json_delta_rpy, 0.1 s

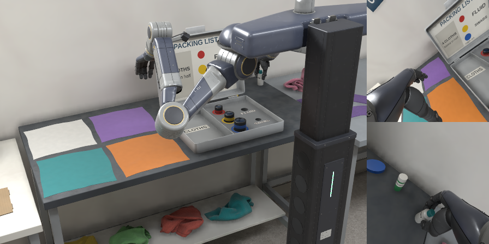R 696 -304 47, 0 0 -100, 100 0 0, 22, tips 15 27 124, 24 65 126, 6 64 125, -10 40 59, -21 39 54. L 329 400 293, 0 0 -100, -100 0 0, 96, tips 15 12 123, 21 -106 124, 4 -106 125, -13 -107 122, -28 -104 102. Base. Camera -1157 969 924, 81 -37 -45, -43 -90 -3

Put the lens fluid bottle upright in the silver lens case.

{"right": {"position": {"x": 0.1, "y": -0.6, "z": 4.3}, "grip": 0.08}}
